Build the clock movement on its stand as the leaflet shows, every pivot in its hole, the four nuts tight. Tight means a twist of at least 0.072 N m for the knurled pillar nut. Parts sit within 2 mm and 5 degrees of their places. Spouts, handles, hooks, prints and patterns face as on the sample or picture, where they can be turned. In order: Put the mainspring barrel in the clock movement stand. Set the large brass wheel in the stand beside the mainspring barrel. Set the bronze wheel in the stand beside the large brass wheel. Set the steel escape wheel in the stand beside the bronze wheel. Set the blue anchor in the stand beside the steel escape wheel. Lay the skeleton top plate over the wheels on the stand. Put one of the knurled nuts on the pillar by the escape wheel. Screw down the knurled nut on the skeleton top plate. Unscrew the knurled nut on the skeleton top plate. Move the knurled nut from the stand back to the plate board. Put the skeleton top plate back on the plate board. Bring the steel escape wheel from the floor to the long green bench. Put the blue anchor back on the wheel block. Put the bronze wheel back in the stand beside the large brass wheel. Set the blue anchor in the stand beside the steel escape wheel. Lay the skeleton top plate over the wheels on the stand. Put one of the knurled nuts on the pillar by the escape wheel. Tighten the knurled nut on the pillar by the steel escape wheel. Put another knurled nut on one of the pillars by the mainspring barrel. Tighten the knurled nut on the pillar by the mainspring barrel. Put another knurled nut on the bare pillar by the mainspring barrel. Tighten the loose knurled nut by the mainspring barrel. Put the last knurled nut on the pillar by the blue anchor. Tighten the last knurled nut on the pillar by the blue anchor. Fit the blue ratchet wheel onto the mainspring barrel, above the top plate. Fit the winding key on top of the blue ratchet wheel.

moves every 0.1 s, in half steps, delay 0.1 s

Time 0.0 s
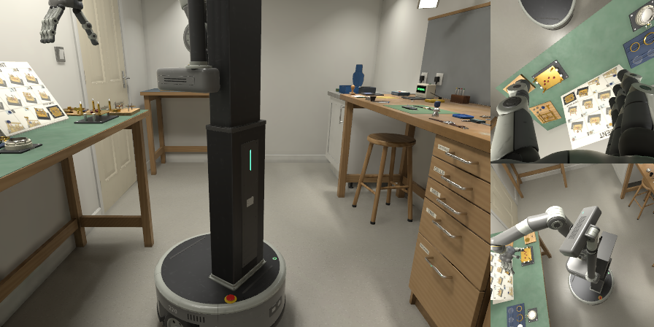C517 R333471581500600500442500419152t500408676i530590678m500590678r470590678e429381585

hold
Ri500503499r500503499
Ri500513494r500513494
Ri500520490r500520490
Ri500527483r500527483
Ri500521485r500521485
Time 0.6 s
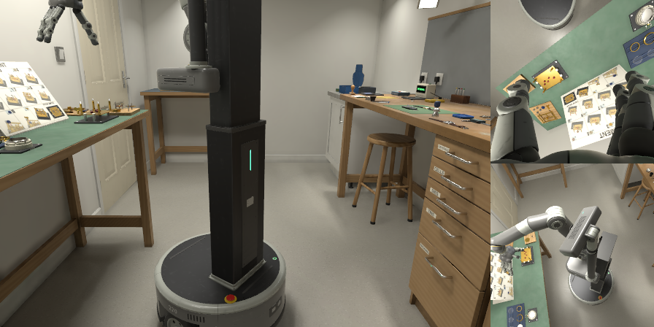C517 R332471581500600500441500419152t500407676i530610668m500590678r470610668e429381585

Ri500514489r500514489
Ri500507494r500507494
hold
Rt500501500m500499500
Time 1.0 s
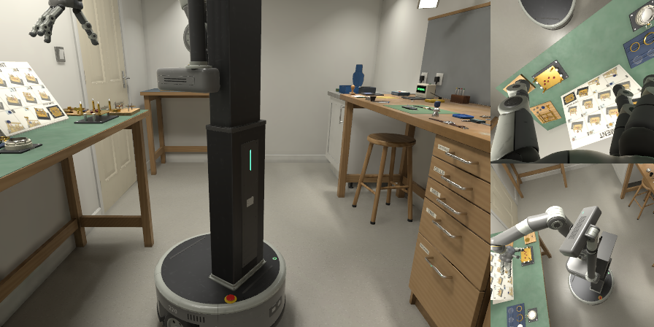C517 R332471581500600500441500419152t500407676i530624657m500590678r470624657e429381585

R501506510500504500500t500509500m500491500
R500514525500508500500t500512500m500488500
R499528548499516501500t500511499m500489499
R499542571499524501500t500509499m500490499
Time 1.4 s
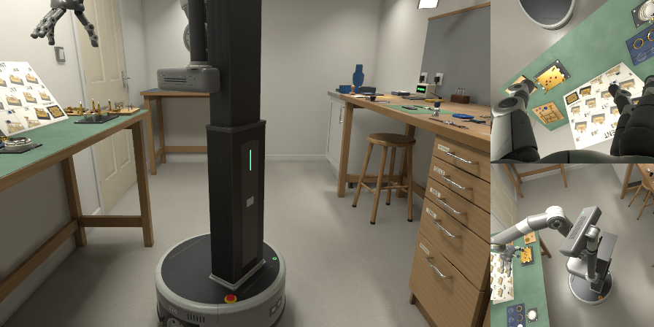C517 R332474587500600500436500423136t500419676i530625657m500578678r470625657e428381587

R500552589499530501500t500507500m500489500
R500558600499532501500t500507500m500488500
R500562606497536503500t500507500m500488500
R500564606499536504500t500507500m500488500
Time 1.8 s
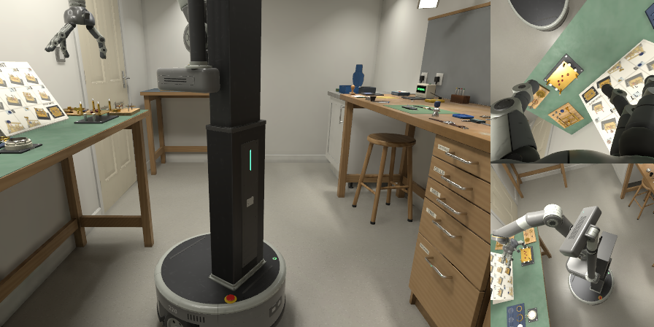C517 R332487608499600498419498441113t500427676i530625657m500564678r470625657e424384594

R501564605500536503500t500508500m500488500
R501564605500536503500t500508499m500488500
R498566605500534503500t500509500m500488497
R498566605501534504500t500509500m500488492
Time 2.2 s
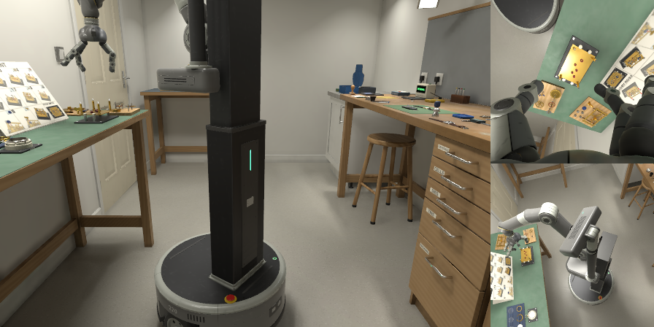C517 R332502632497600498406497466089t500436676i530625657m500549677r470625657e418389603

R498566605501536504500t500510500m500487485
R500568603501534504500t500510500m500488486
R498568602501534504500t500510500m500489491
R498568596501532504500t500510495m500490496
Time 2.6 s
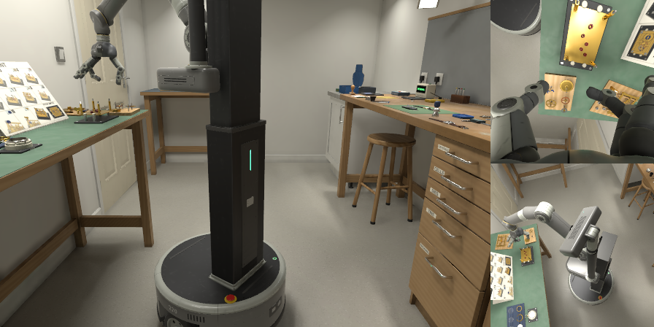C517 R332517655495600499400495492062t500447676i530625657m500532661r470625657e411398615

R500562581503526503500t500512490
R500554561501520501500t500512485m500494499
R498542535500514503500t500513486m500495500
R498532516t500510491
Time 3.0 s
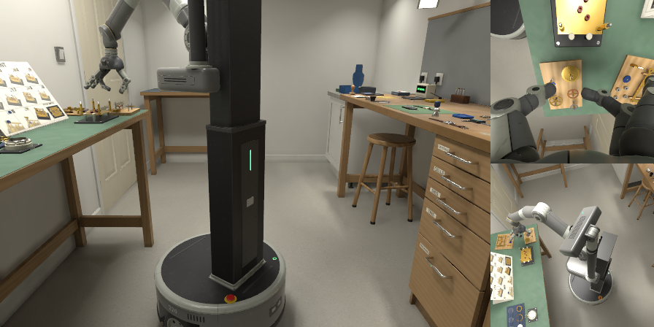C517 R332529669494600500401494509037t500463662i530625657m500524660r470625657e406407623

R500518503t500507496
Rt500505499
Rt500505501
Rt500503501
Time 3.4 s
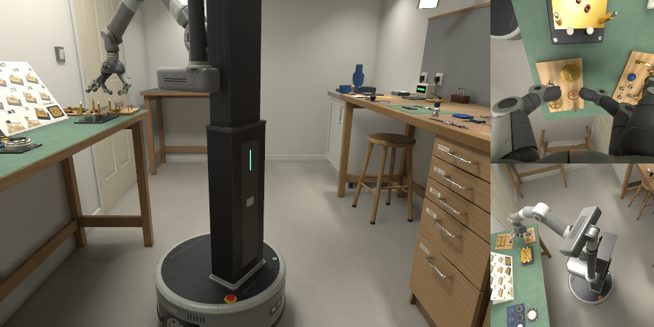C517 R332532669493600500401493509028t500471658i530625657m500522660r470625657e405408623

Rt500504499i500498502m500496498r500498502
R497508500t500501499i500500501m500498499r500500501
R496522499503500500500t500504498i500496503m500494497r500496503
R496540499t500503501i500500499m500502501r500500499
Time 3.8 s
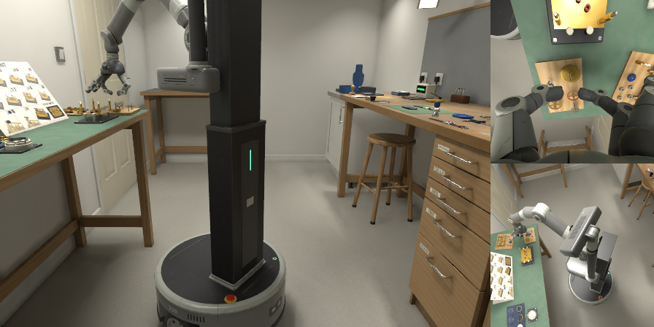C517 R331534669493600501401493509022t500474657i530623658m500519659r470623658e404409623

R499554499t500502500i500500499m500498500r500500499
R500554500t500501501i500505496m500504502r500505496
R500544500i500508493r500508493
R500532500i500505496r500505496
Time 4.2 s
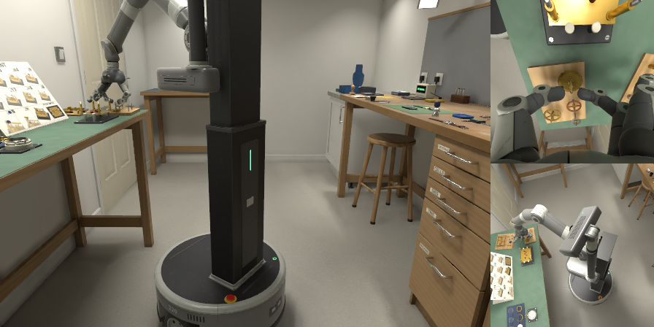C517 R331545669493600501401493509021t500476658i530622660m500521660r470622660e401414626

R500524500i500503497m500501500r500503497
R500514500
hold
hold
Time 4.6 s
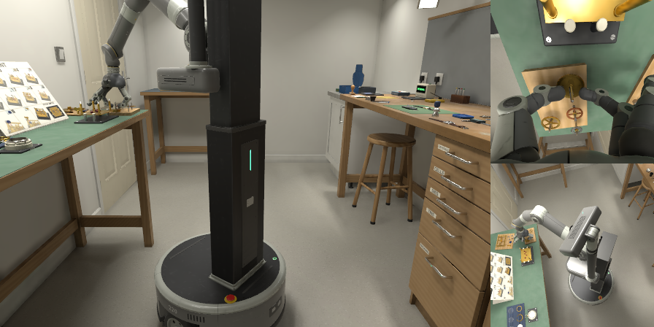C517 R331549669493600501401493509022t500476658i530625657m500521660r470625657e400416627

Rt500501500m500499500
Rt500505500m500495500
Rt500505500
Rt500505500m500495500
Rt500504500m500495500
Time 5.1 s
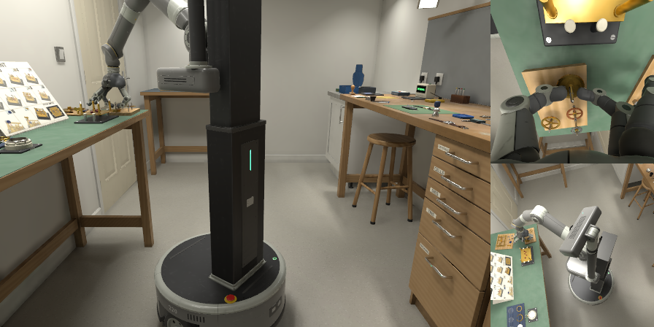C517 R331548669493600501401493509013t500480658i530625657m500517660r470625657e400416627

Rt500503500m500495500
Rt500503500m500495500
Rt500504500m500495500
Rt500504500m500495500
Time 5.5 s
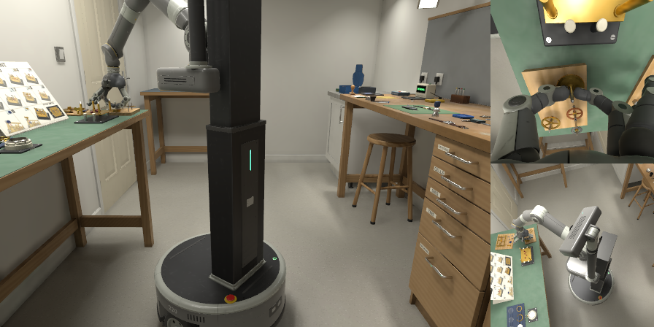C517 R331548669493600501401493509004t500484658i530625657m500511660r470625657e400416627

Rt500500499m500499499
Rt500501498i500498502m500497497r500498502
Rt500503497i500493506m500494496r500493506
Rt500504497i500493506m500493496r500493506
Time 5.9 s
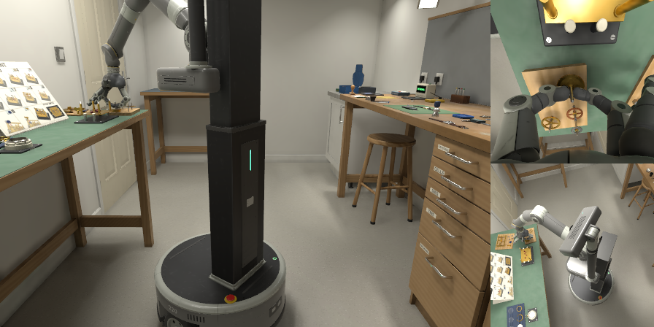C517 R331549669493600501401493509002t500484658i530623659m500510659r470623659e400416627

R500492500i500492506r500492506
R500480500t500504498i500492506m500493497r500492506
R500462492500494500500i500492506r500492506
R499446482500484500500i500492505r500492505
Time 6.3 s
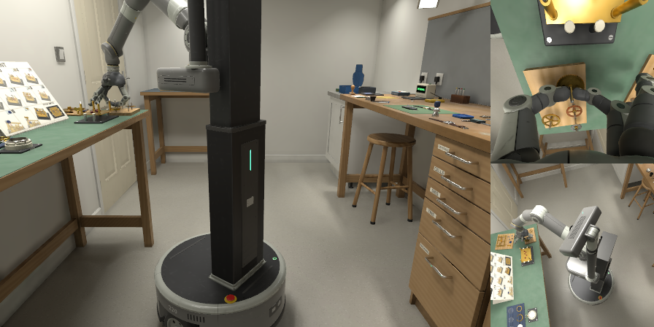C517 R331544668493600501401493507001t500485657i530613667m500509659r470613667e401414625

R495434457500464500500i500492505r500492505
R491430431500442500500i500492505r500492505
R487436412499428499500i500492505r500492505
R485446406500422497500i500493504r500493504
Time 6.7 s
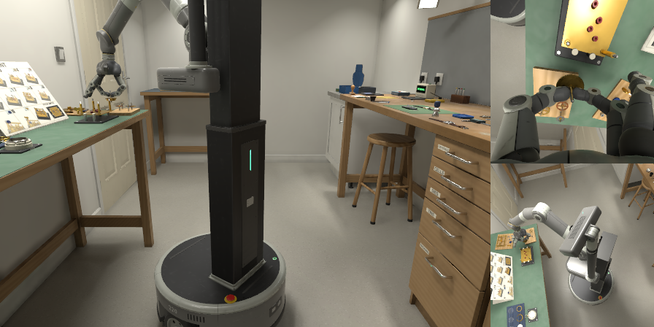C517 R329530654493600498406492468001t500485657i530603673m500509659r470603673e407404620

R483458405500420500500
R485464404499420499500
R486470405499422499500
R486478405499422499500i500498501r500498501
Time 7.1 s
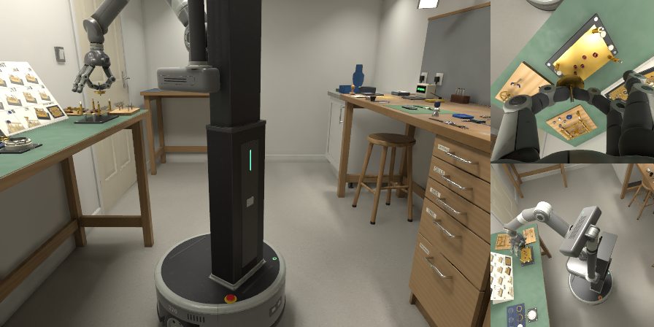C517 R326522633495600495442493419001t500485657i530599675m500509659r470599675e410400616

R487490415500430500500
R488502433500444500500
R494512459499466499500
R497520483499486499500
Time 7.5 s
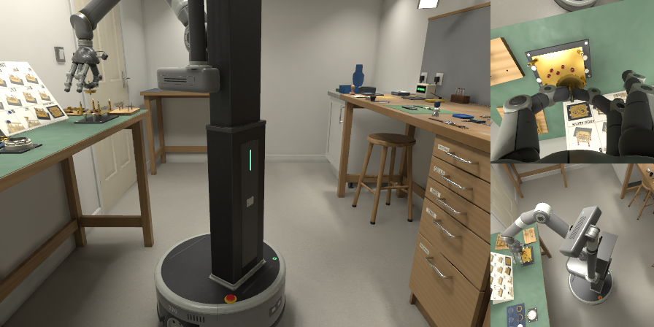C517 R324521618498600494481493402001t500485657i530597676m500509659r470597676e408400614

R500518497
R501508501499500501500
hold
hold
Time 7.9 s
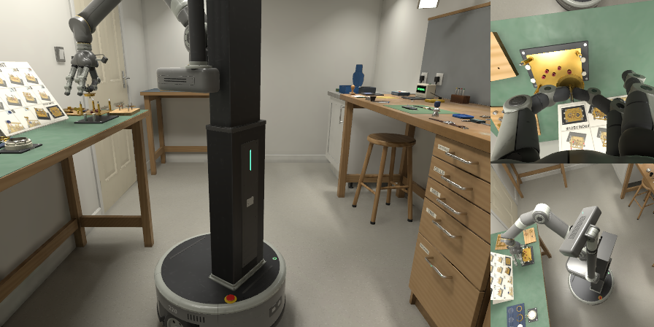C517 R324524618498600493483493402001t500485657i530597676m500509659r470597676e408401615

R500502500
R499514499500498500500
R499530499501496499500
R499548499
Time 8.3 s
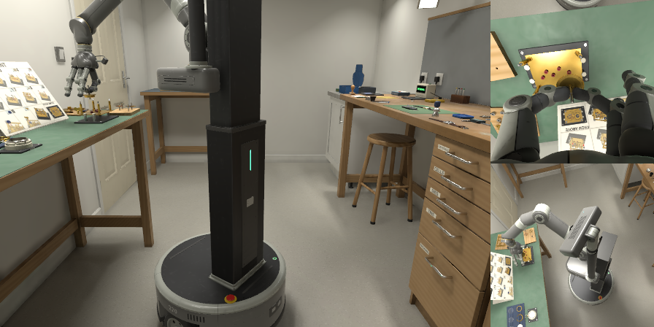C517 R324527618499600493484493402001t500485657i530597676m500509659r470597676e406403615

R499556499500498500500
R500548500
R500534500
R500526500
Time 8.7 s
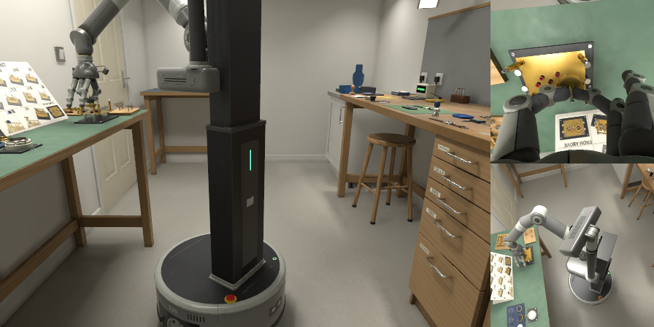C517 R323538617499600493485493401001t500485657i530597676m500509659r470597676e402408618

R500520500
R501510501
hold
hold
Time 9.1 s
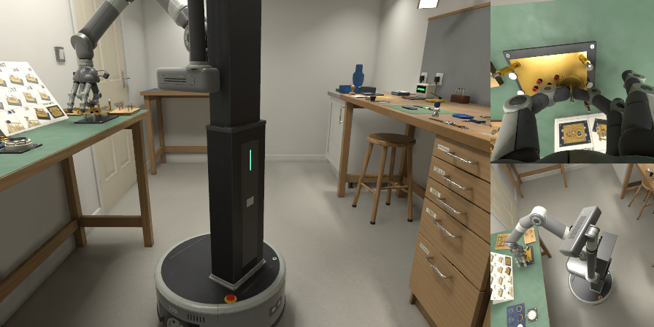C517 R323541618499600493485493401001t500485657i530597676m500509659r470597676e401409618

hold
R500500500t500503499m500495497
Rt500501500m500498499
Rt500499500m500501500
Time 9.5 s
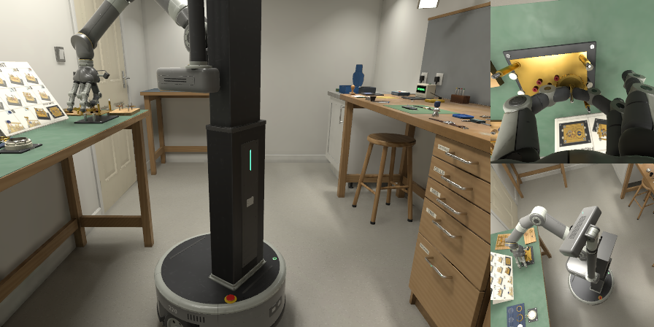C517 R323541617499600493485493401002t500484658i530597676m500510660r470597676e401409618

Rt500498500m500502500
Rt500496500m500503500
Rt500495500m500504500
Rt500488501i500513492m500513500r500513492
Rt500483501i500517490m500519500r500517490
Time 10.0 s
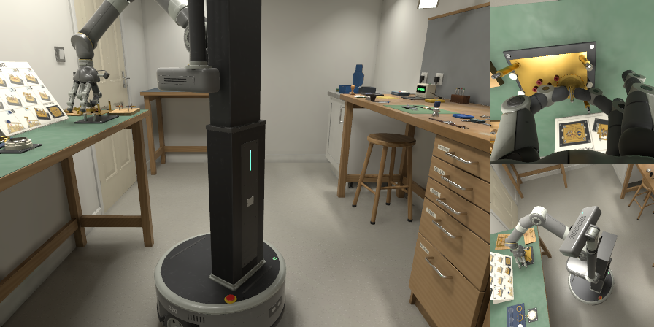C517 R323541617499600493485493401011t500480658i530598676m500514660r470598676e401409618

Rt500487501i500516490r500516490
Ri500515489r500515489
R500496500i500511491r500511491
R500482500t500499500i500508493r500508493
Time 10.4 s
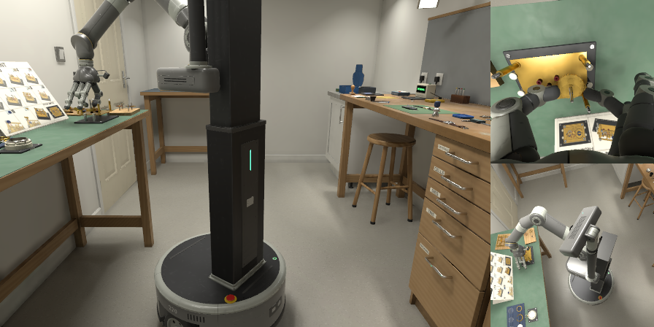C517 R323541617499600493485493401042t500466659i530618662m500531660r470618662e401409618

R500464503t500500499i500504496r500504496
R503450511500502500500i500502498r500502498
R508446526
R516458557501506499500
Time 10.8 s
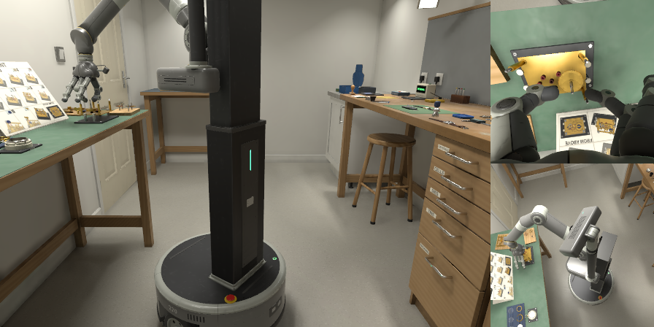C517 R324532619498600493484493402043t500465658i530624657m500532660r470624657e405404617

R524470588501510499500
R531484609501512499500i500501500r500501500
R533494621504514499500
R535506622504514499500
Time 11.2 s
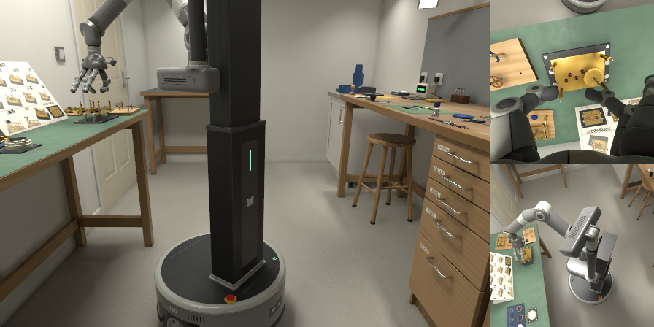C517 R329526640499600495477494403043t500466658i530625656m500532660r470625656e411404623

R533512621503514500500
R533516621503514497500
R533520621504514499500
R532526617504514499500
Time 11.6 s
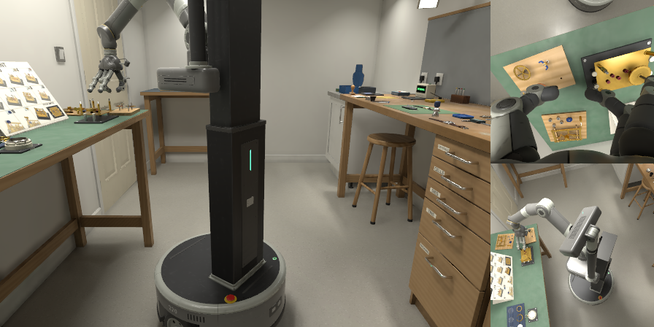C517 R337529667499600497466497406043t500466658i530625657m500532660r470625657e413410633

R531530609504512499500
R525532590503510500500
R519532563503508500500
R509528533
